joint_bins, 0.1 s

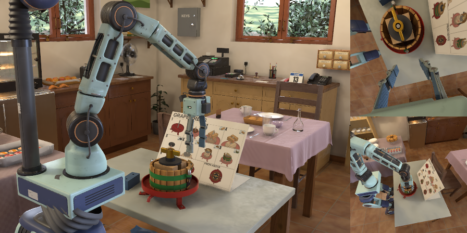R joints 34 14 11 113 -4 53 -110, 414 -170 244, 0 0 -100, 100 -1 0, 70. Torso joints 328. Base. Camera -727 -914 674, 78 58 -23, 60 -80 1

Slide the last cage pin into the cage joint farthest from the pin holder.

130 129 127 126 128 129 125 130 128 128 128 128
